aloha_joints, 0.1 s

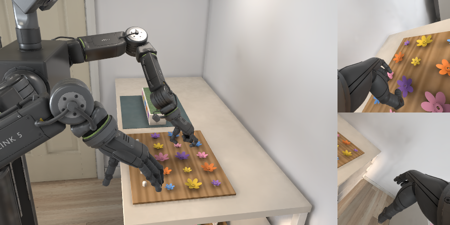R joints -63 71 91 126 88 -81 17, 360 -441 286, 0 0 -100, 100 0 0, 81, tips 13 -10 103, 18 89 104, 3 90 105, -11 90 102, -24 88 86. L joints 100 27 -125 104 48 -42 79, 537 49 64, 0 1 -100, -92 40 1, 29, tips 13 -10 91, 13 -68 91, 5 -36 63, -8 -34 56, -18 -33 50. Torso joints 724. Base. Camera 376 -924 661, 9 90 -42, 100 -8 4
[1.741, 0.473, -2.182, 1.810, 0.839, -0.730, 1.382, 0.36, 0.013, -0.010, 0.091, 0.013, -0.068, 0.091, 0.005, -0.036, 0.063, -0.008, -0.034, 0.056, -0.018, -0.033, 0.050, -1.105, 1.246, 1.589, 2.196, 1.529, -1.414, 0.304, 1.00, 0.013, -0.010, 0.103, 0.018, 0.089, 0.104, 0.003, 0.090, 0.105, -0.011, 0.090, 0.102, -0.024, 0.088, 0.086, 0.724, 0.000, 0.000, 0.000]

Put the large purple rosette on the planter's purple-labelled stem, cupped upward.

[1.727, 0.474, -2.184, 1.805, 0.821, -0.728, 1.389, 0.36, 0.013, -0.010, 0.090, 0.013, -0.069, 0.091, 0.006, -0.036, 0.062, -0.009, -0.034, 0.056, -0.018, -0.033, 0.050, -1.105, 1.246, 1.589, 2.196, 1.529, -1.414, 0.304, 1.00, 0.013, -0.010, 0.103, 0.018, 0.089, 0.104, 0.003, 0.090, 0.105, -0.011, 0.090, 0.102, -0.024, 0.088, 0.086, 0.724, 0.000, 0.000, 0.000]
